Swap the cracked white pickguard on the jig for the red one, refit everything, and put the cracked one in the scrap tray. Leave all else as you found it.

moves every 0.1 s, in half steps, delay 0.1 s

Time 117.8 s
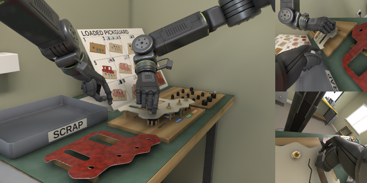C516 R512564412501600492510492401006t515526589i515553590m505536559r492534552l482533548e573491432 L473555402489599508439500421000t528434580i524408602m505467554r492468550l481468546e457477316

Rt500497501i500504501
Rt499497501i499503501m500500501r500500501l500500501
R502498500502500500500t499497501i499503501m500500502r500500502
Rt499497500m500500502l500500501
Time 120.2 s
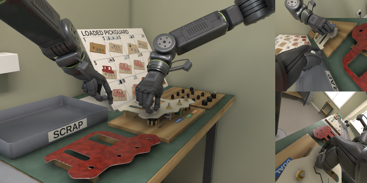C516 R512564412498600495460495408006t515526590i515552590m505536558r491534552l482533547e586490441 L473555402489599508439500421000t528434580i524408602m505467554r492468550l481468546e457477316

R500500498498422500500t500499500i501500500m500500501r500500501l500500501
R500500498500488500500t500499500i500501500r500500501
R500500500502554500500t499498500i500502500
R502496500502606500500t499498500i499503500
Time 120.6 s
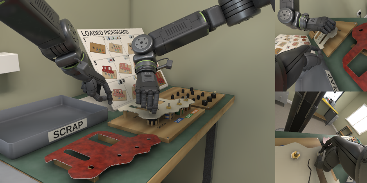C516 R512564412501600493508493401007t516525590i516552590m505536558r492534552l482533547e573490433 L473555403489599508439500421000t528434580i524408602m505467554r492468550l481468546e457477316

R506494499502634500500i500502500e611480570
R508492497500630502500
R508492497498610504500i500501500m500500501r500500501
R506496499498588504500i500502501m500500502r500500502l500500501e531450531
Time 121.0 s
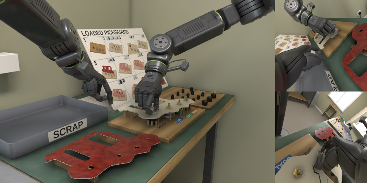C516 R512564412498600496452496413010t515523590i515555590m505536559r492534553l482533548e588488442 L473555403489599508439500421000t528434580i524408602m505467554r492468550l481468546e457477316

R504498500498574504500t499499501i499502501m500500503
R504498502498564504500t500503501i500498501r500500502l500500502e455400509
R506498501498544502500t500502500i500499500
R504496498498520502500t500505498i500496498m500501499r500500499l501500500
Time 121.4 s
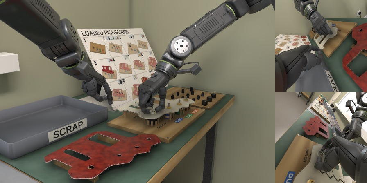C516 R512564413495600498419495442011t514523591i515556591m505536562r492534555l482533549e590479446 L473555402489599508439500421000t528434580i524408602m505467554r492468550l481468546e457477316

R504496496498488500500t500500499i500499500m500501501r500500501l500500501
R503496494498462500500t500502499i500497499m500501500r500500499l501500500e557596498
R505496494498444500500m500500499r500501498l500500499
R505494492498434500500t500503499i500497499m500500497r500500498l500500498
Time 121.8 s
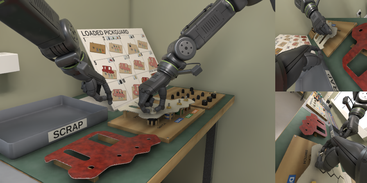C516 R512564412495600498416494447008t514525590i515554591m505537562r492533555l482533550e589477446 L473555402489599508439500421000t528434580i524408602m505467554r492468550l481468546e457477316

R500496496498416500500t500503500r500500498l500500498
R496500498498392500500t500504499i500497499m500500497r500500498l500500498
R496502498498370500500t501505499i501496499e400534435
R498502498496358502500t500505498m500500498
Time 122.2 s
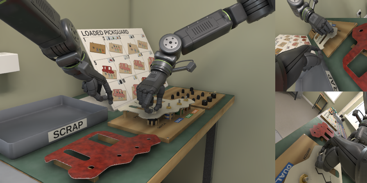C516 R512564412498600496446495416006t515526590i515552590m505537559r492534552l482533547e590489443 L473555403489599508439500421000t528434580i524408602m505467554r492468550l481468546e457477316

R500500496496384502500t499502500i500498500m499500500e387502428
Rt499500500i499500500m500500501r500500501l500500501
R500500498500496500500t499499500i499501500
R500500500502562500500t499498500i499503500
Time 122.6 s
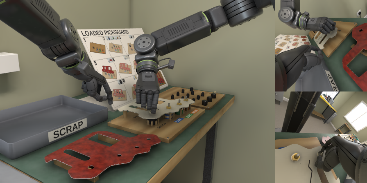C516 R512564412500600493506493400006t515525590i515552590m505537558r492534552l482533547e574491433 L473555402489599508439500421000t528434580i524408602m505467554r492468550l481468546e457477316

R504498498502610500500t499497500m500500501e596490564
R508494497502634500500i500502500
R508492497500628502500
R508492497498608502500
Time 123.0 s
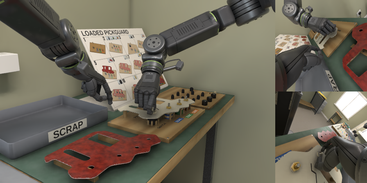C516 R512565412499600495467495406011t514522590i515555590m505537559r492534552l482533548e584490440 L473555402489599508439500421000t528434580i524408602m505467554r492468550l481468546e457477316

R504494500498586504500i500501500m500500502r500500501l500500501e529448531
R504498500498574504500i499501501m500500503r500500502
R504500502498562504500t500503501i500497501m500500503r500500503l500500502
R506498501t500501500i500499500
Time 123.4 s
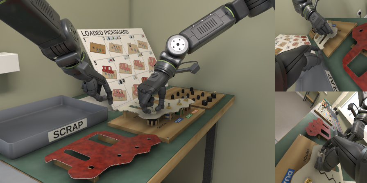C516 R512564412496600497423495436011t514522590i515556591m505537561r492534553l482533548e591482446 L473555402489599508439500421000t528434580i524408602m505467554r492468550l481468546e457477316

R504498498498516502500t500500501i500499500
R505496494498486500500t500502500
R503496494500460500500t501503499i501496499r500500499e547586495
R505496492500444500500t501507497i501493497m500500497r500500497l501500498
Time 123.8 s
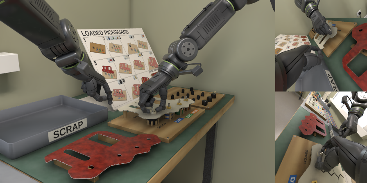C516 R512564413494600497415494448010t514523591i515555591m505537562r492534555l482533550e588474446 L473555402489599508439500421000t528434580i524408602m505467554r492468550l481468546e457477316

R505494494498434500500t501508496i502491496
R500496496498414500500i501493497
R496500498498388500500t500508497i501492497m500500497r500500498l500500498
R498502498498368500500r500500498e396530435
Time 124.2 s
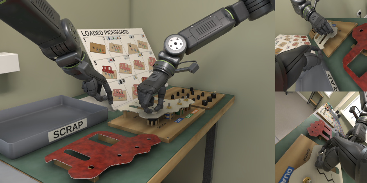C516 R512564412497600496436495424006t515526590i515552591m505537559r492534553l482533548e592487444 L473555403489599508439500421000t528434580i524408602m505467554r492468550l481468546e457477316

R500502496496360500500t500507497i501493497
R502500496496388500500t500503499i501497499m500500501r499500500
R500500498498434500500t500499500i500501500m500500502r500500501l500500501
R500500498500504500500e498496500
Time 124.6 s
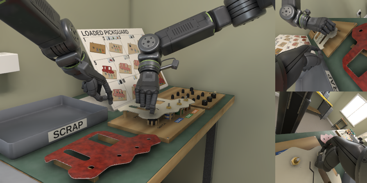C516 R512564412500600494498494400006t516525590i515552591m505537557r492534551l482533546e576491434 L473555402489599508439500421000t528434580i524408602m505467554r492468550l481468546e457477316

R502500500502566500500t499498500i499503500e556492542
R506496499502612500500t499497501
R508494497502634502500t499498500e609474572
R508492497500626502500i500501500e591466558
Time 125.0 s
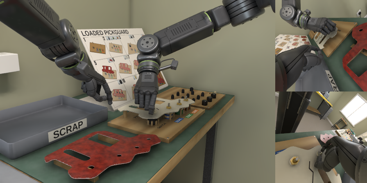C516 R512564412500600494491494401009t515524589i515554591m505537559r492534552l482533547e580490437 L473555402489599508438500421000t528434580i524408602m505467554r492468550l481468546e457477316

R508492499498604504500e560456542
R506496501498584504500i500502500m500500501r500500502l500500501e527448529
R504498502498572504500t500500501m500500502
R504500502498560504500t500503501i500497501m500500503r499500503l500500502e457404508
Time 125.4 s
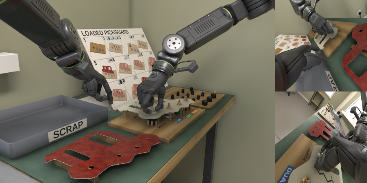C516 R512564412497600497433495426011t515522589i515555591m505537559r492534552l482533547e591484445 L473555402489599508439500421000t528434580i524408602m505467554r492468550l481468546e457477316

R506498501498540502500t500501500i500499500e458420502
R504498498498516502500t499500500i500500501
R503496494498486500500t500501500i500499500
R503496494500460500500t500503499i500495499m500500499r500500499e553596495
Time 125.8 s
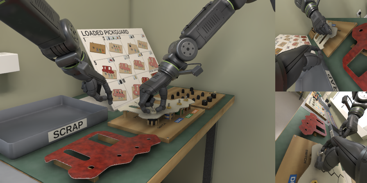C516 R512564413494600497414494449010t515524590i515555591m505537562r491534555l482533550e586472446 L473555402489599508439500421000t528434580i524408602m505467554r492468550l481468546e457477316

R505494494500444500500t501507498i501492497m500500497r500500497l501500498
R505494494498434500500t501509496i502492496
R500498496498414500500t501507497i501494497m500500497
R496500498498390500500t500509496i501492496m500500497r500500498l500500498
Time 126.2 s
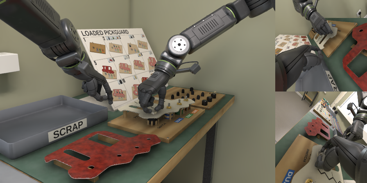C516 R512564412496600497425495434006t515525590i515552591m505537560r491534554l482533549e592485445 L473555403489599508439500421000t528434580i524408602m505467554r492468550l481468546e457477316

R498502498498368500500t500509497r500500498e396530435
R502502496496360502500t500507498i501493497m500500498
R502500496496388502500t500503499i501497499m500500501r500501500
Rt500499500i500501500r500500501l500500501e431498453
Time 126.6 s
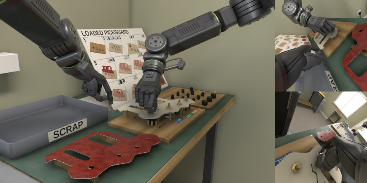C516 R512564412499600495482495402006t515526590i515552591m505537557r491533551l482533546e581491437 L473555402489599508439500421000t528434580i524408602m505467554r492468550l481468546e457477316

R500500498500502500500t500498500
R500500500502566500500t499498500i499502500
R504498498502614500500t499497501i499503500e598488566
R508494497502636500500t499498500
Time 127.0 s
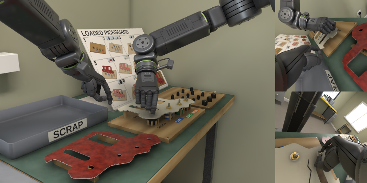C516 R512564412500600493498493400008t516524589i515553591m505537558r492533552l482533547e576491434 L473555402489599508438500421000t528434580i524408602m505467554r492468550l481468546e457477316

R510492497500626502500
R508492497498604504500
R506494499498584504500i500501500m500500502r500500502l501500501e525444531
R504498500498572504500t500500501m500500503
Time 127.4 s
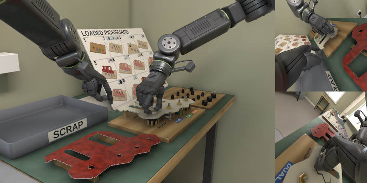C516 R512564412497600497438495422011t515522589i514555591m505537558r492533552l482533547e591486444 L473555403489599508439500421000t528434580i524408602m505467554r492468550l481468546e457477316

R504500502498560502500t500503501i501497501m500500504r500500503l500500503
R506498503496540502500t500504501i500496501
R504498500498516502500t500502499i500498499l500500501
R502496496498486500500t500505498i500496497m500500498r500501498l501500499
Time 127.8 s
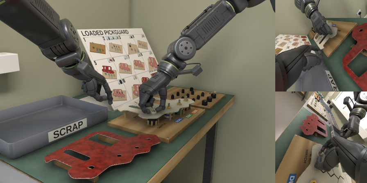C516 R512564413495600498415494447009t515524591i515554592m505537562r492533555l482533550e587474447 L473555402489599508439500421000t528434580i524408602m505467554r492468550l481468546e457477316

R503496494500460500500t500508497i501493496r500500497l501500498e545586495
R505496492498444500500m500500497
R505496492498434500500i501494498m500500497r500500498l500500498
R501498494498414500500t501508497i501493498r500500498l500500498
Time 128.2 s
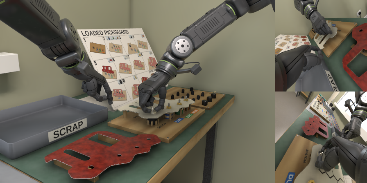C516 R512564412495600497422495437006t514526590i515553590m505537560r492533553l482533548e592482446 L473555403489599508438500421000t528434580i524408602m505467554r492468550l481468546e457477316

R496500498498388500500t501509496i501492497m500500497r500500498
R498502498498368500500r500500498l501500498e396530433
R500502496496360502500t501508496i501493497m500500498l500500499
R502502496496388502500t500503498i501497499m500500501
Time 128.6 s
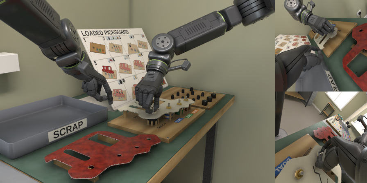C516 R512564412499600495464495407006t515526590i515553591m506537556r492533551l482533546e586491440 L473555402489599508439500421000t528434580i524408602m505467554r492468550l481468546e457477316

Rt499500500i500501500r500500501l500500501
Rt499499500
Rt499498501i499503501
Rt499497500i499503500
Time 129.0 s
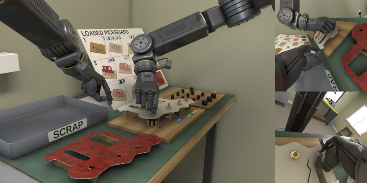C516 R512564412501600492510492401007t515525590i515553590m506537557r492533551l482533546e573491432 L473555402489599508439500421000t528434580i524408602m505467554r492468550l481468546e457477316

Rt499496501i499504500
Rm500500501r500500501
Rt500498500i500503501m500500503r500500502l500500501
R502498500502502500500t500501500i500500501m500500505r500501504l500499504
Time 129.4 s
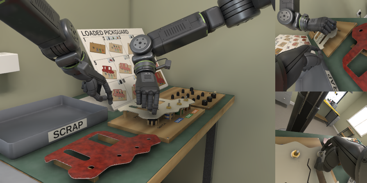C516 R512564412501600493512493401013t514521591i514557591m505537557r492533551l482533546e573491431 L473555402489599508439500421000t528434580i524408602m505467554r492468550l481468546e457477316

R502498500502534500500r500500502l500500501e528492525
R502496502502578500500t500501500r500500502l500500501
R504494498500616500500l500500501e603486571
R506492497500636502500
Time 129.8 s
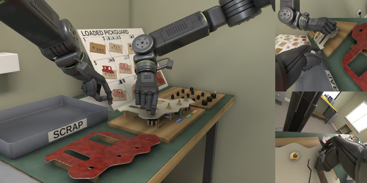C516 R512564412500600494499494400013t514522591i514557592m505537562r492533554l482533549e576491434 L473555402489599508439500421000t528434580i524408602m505467554r492468550l481468546e457477316

R509492495498626504500e590464560
R506494497498604504500
R504496498496584504500
R502498500498572504500
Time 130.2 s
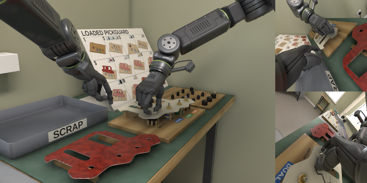C516 R512564412497600497438496422013t514522591i514557592m505537562r492533555l482533550e590486444 L473555403489599508439500421000t528434580i524408602m505467554r492468550l481468546e457477316

R502498500498560504500t500504500i500496500e453406505
R504498500498540504500t501505500i501495500
R504498498498516502500t500501499i500499499
R502496496498486500500t501503498i501498498m500500499r500501499l501500499
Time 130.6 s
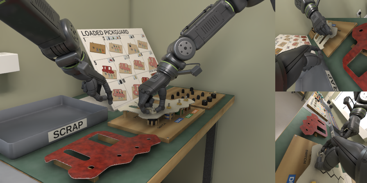C516 R512564413494600498415494447009t514524591i515554592m506537562r492533555l482533550e586474446 L473555403489599508439500421000t528434580i524408602m505467554r492468550l481468546e457477316

R503494494500460498500t501506497i501495497m500500497r500500497l501500498e557596498
R505494494500442500500t501508497i501493497
R505494494498430500500t501509497i501493498m500500497l501500498
R502498498498410500500t501510496m500500497r500500498l500500498
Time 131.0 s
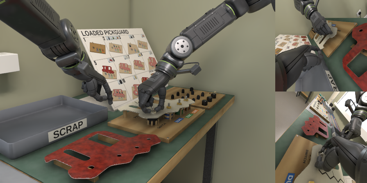C516 R512564412495600497422495437007t515525590i515552590m506537560r492533553l482533548e591482446 L473555403489599508438500421000t528434580i524408602m505467554r492468550l481468546e457477316

R500500502498386500500r500500498e433544451
R500502500496366500500i501492497m500500497r500500498l500500498
R502502498496362500500t500508497i501494498e372510418
R502500498496392500500t499503499i500498500m500500501l501500500
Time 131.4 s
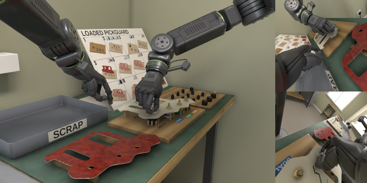C516 R512564412498600495466495406006t515525591i515552590m506537557r492533551l482533546e585490440 L473555402489599508439500421000t528434580i524408602m505467554r492468550l481468546e457477316

R500500498498440500500t499500500i500500501r500500501l500500501
R500500500500510500500t500499500i500501500
R502500502502572500500t500498500i500502500e566496545
R504498500504616500500t500498500i500503500
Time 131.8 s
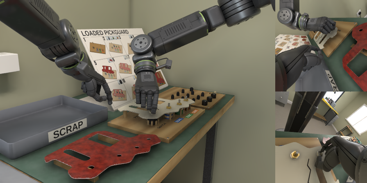C516 R512564412501600493507493401008t515524591i515552590m506537557r492533551l482533546e574491432 L473555402489599508439500421000t528434580i524408602m505467554r492468550l481468546e457477316

R506494497502636502500e609470574
R507492495500624502500
R507492495498604504500
R504496496498582504500i499501501m500500502r500500502l500500501
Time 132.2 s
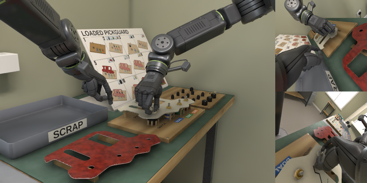C516 R512564412498600496448496415011t515522591i515555590m506537557r492533551l482533546e588488443 L473555403489599508439500421000t528434580i524408602m505467554r492468550l481468546e457477316

R502498500498572504500m500500503
R504498500498558504500t500504499i500497501m500500505r499501504l500500503
R506498501t500503499i500499500m500500503
R504498498498512502500t500506498i501496499m499500500r500501500l500500501
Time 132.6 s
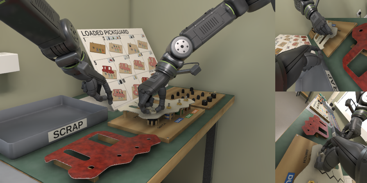C516 R512564412495600498418495444011t515523591i514555591m506537561r492533554l482533548e589477446 L473555402489599508439500421000t528434580i524408602m505467554r492468550l481468546e457477316

R503496494498482500500t500508497i501494497m500500497r500500497l501500498
R503496494500460498500t500509497i501493497e547590495
R505494492498442500500t501509496m500500497
R503494492498432500500t501509496i501494498m500500497r500500498l501500498
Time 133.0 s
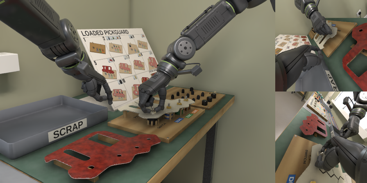C516 R512564412495600497418494443006t515526590i515552590m505537559r492534553l482533548e590478446 L473555402489599508439500421000t528434580i524408602m505467554r492468550l481468546e457477316

R500496496498410500500t501509496r500500498
R500500500498386500500t501509496m500500497r500500498l500500498e431544451
R500500500496366500500i501493497r500500498l500500498
R502500498496362500500t501507497i501494498e372510420
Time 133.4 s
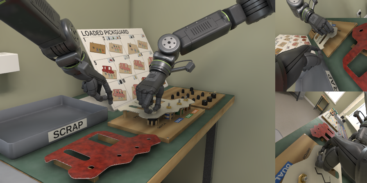C516 R512564412497600496449495414005t515527590i515552590m505537556r492534551l483533546e589489442 L473555403489599508439500421000t528434580i524408602m505467554r492468550l481468546e457477316

R500500496496394500500t500503499i500498500m500500501r500501500l501500500
R500500496498440500500t500499500i500500501r500500501l500500501
R502500498500510500500t500499500i500501501
R502498500500572500500t500499500i500502501l500500501e564498543
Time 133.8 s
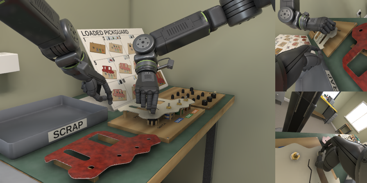C516 R512564412501600493507493400006t515525591i515552590m505537556r492534550l483533545e574491433 L473555402489599508439500421000t528434580i524408602m505467554r492468550l481468546e457477316

R504496498502616500500t499498500i499503500
R506492497500634502500e607474569
R507492495498622502500e585462557
R507492495498602504500t500499500i500501500m500500503r500500502l500500501
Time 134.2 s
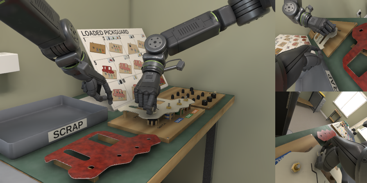C516 R512564412499600496463496407010t515523591i515555591m505537556r492533551l482533546e585489440 L473555403489599508438500421000t528434580i524408602m505467554r492468550l481468546e457477316

R504496498498582504500
R502500500498572504500l500500501
R504500500498558504500t500504500i500497501m500500504r500500504l500500504
R506498501496538502500t500503499i500499500m500500503r500500503l500500503
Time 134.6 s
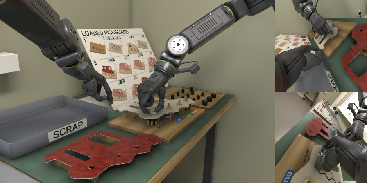C516 R512564412496600498423495437011t514522591i515556591m505537559r492533552l482533547e590481446 L473555402489599508439500421000t528434580i524408602m505467554r492468550l481468546e457477316

R504496498498512502500t501506498i501496499m500500501r500501500l500500501
R503496494498482500500t501508496i501494497m500500497r500500497l501500498
R503496494500458500500t501508497i501493497e549590495
R505494492498442500500t501509497i501494498m500500497r500500498l501501498
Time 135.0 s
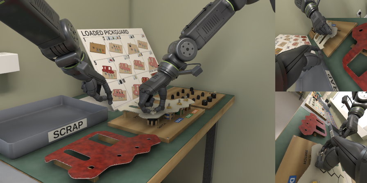C516 R512564412494600497414494449007t515526590i515553591m505537561r492534554l482533549e587475446 L473555402489599508439500421000t528434580i524408602m505467554r492468550l481468546e457477316

R505494492498430500500m500500497r500500498l501500498
R502496496498408500500t501509496i501493497r500500498l500500498
R500500500498384500500t501509496m500500497r500500498l500500498
R500502498498364500500r500500498l500500498e391528430
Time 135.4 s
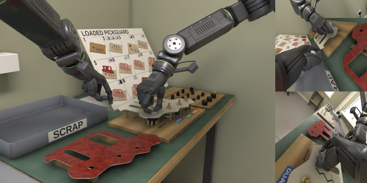C516 R512564412496600496433494426005t515527590i515552591m505537557r492534551l483533546e591487444 L473555403489599508439500421000t528434580i524408602m505467554r492468550l481468546e457477316

R502500496496362500500t500506497i501494498
R502500496496396500500t500502499i500498500m500500501r500500501l500500501
Rt500499500i500501501
R502500498i500502500
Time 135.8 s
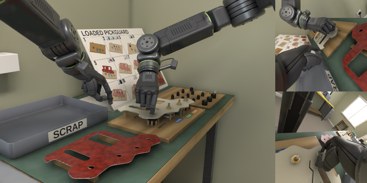C516 R512564412500600494501494400005t515526590i515552590m505537555r492533549l482533544e576491434 L473555402489599508439500421000t528434580i524408602m505467554r492468550l481468546e457477316

Rt499498500i499503500
Rt499498501i499503500
Rt499495500i499504500m500500501r500500501l500500501
Rm500500504r500500502
